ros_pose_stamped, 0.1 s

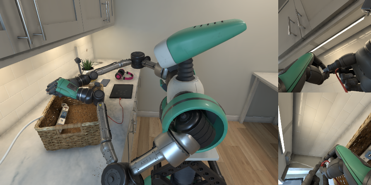R 630 12 1171, 11 98 14, 91 -4 -41, 4, tips 15 32 125, 16 56 126, 6 45 63, -10 42 57, -22 41 52. L 625 27 1176, 93 -1 -37, -37 -15 -92, 0, tips 16 -36 124, 16 -53 126, 7 -45 63, -10 -43 56, -22 -42 51. Base. Camera 182 604 1494, 7 -88 -47, -100 -8 1
right_pose: {position: {x: 0.6298, y: 0.0116, z: 1.1708}, orientation: {x: -0.570, y: -0.326, z: -0.444, w: 0.610}}
right_gripper: {position: 0.0038}
right_thumb: {thumb_x: 0.0148, thumb_y: 0.0318, thumb_z: 0.1246}
right_index: {index_x: 0.0160, index_y: 0.0562, index_z: 0.1256}
right_middle: {middle_x: 0.0063, middle_y: 0.0450, middle_z: 0.0628}
right_ring: {ring_x: -0.0102, ring_y: 0.0418, ring_z: 0.0566}
right_little: {little_x: -0.0217, little_y: 0.0412, little_z: 0.0516}
left_pose: {position: {x: 0.6255, y: 0.0272, z: 1.1759}, orientation: {x: -0.625, y: 0.542, z: -0.427, w: 0.364}}
left_gripper: {position: 0.0000}
left_thumb: {thumb_x: 0.0155, thumb_y: -0.0363, thumb_z: 0.1244}
left_index: {index_x: 0.0164, index_y: -0.0528, index_z: 0.1257}
left_middle: {middle_x: 0.0065, middle_y: -0.0451, middle_z: 0.0626}
left_ring: {ring_x: -0.0099, ring_y: -0.0427, ring_z: 0.0561}
left_little: {little_x: -0.0218, little_y: -0.0421, little_z: 0.0506}
base: {forward: 0.0000, left: 0.0000, turn_left: 0.000}

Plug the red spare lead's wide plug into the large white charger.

right_pose: {position: {x: 0.6298, y: 0.0119, z: 1.1706}, orientation: {x: -0.570, y: -0.326, z: -0.444, w: 0.610}}
right_gripper: {position: 0.0000}
right_thumb: {thumb_x: 0.0179, thumb_y: 0.0569, thumb_z: 0.1155}
right_index: {index_x: 0.0206, index_y: 0.0333, index_z: 0.1155}
right_middle: {middle_x: 0.0063, middle_y: 0.0449, middle_z: 0.0625}
right_ring: {ring_x: -0.0105, ring_y: 0.0420, ring_z: 0.0564}
right_little: {little_x: -0.0214, little_y: 0.0416, little_z: 0.0511}
left_pose: {position: {x: 0.6253, y: 0.0270, z: 1.1760}, orientation: {x: -0.625, y: 0.542, z: -0.427, w: 0.364}}
left_thumb: {thumb_x: 0.0175, thumb_y: -0.0513, thumb_z: 0.1189}
left_index: {index_x: 0.0184, index_y: -0.0393, index_z: 0.1202}
left_middle: {middle_x: 0.0065, middle_y: -0.0451, middle_z: 0.0625}
left_ring: {ring_x: -0.0102, ring_y: -0.0422, ring_z: 0.0564}
left_little: {little_x: -0.0214, little_y: -0.0419, little_z: 0.0509}
base: {forward: -0.0002, left: -0.0002, turn_left: 0.000}
